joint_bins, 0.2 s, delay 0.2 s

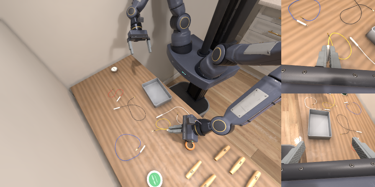R joints 8 12 5 118 45 47 48, 420 -90 198, 21 77 -60, 95 -4 30, 110. L joints 63 32 30 103 36 32 67, 497 365 66, 60 -47 -64, -62 -78 0, 6. Torso joints 515. Camera 675 501 701, -19 -53 -83, -89 45 -8

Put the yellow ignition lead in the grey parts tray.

128 128 128 128 128 128 128 255 121 112 126 116 121 157 143 0 128
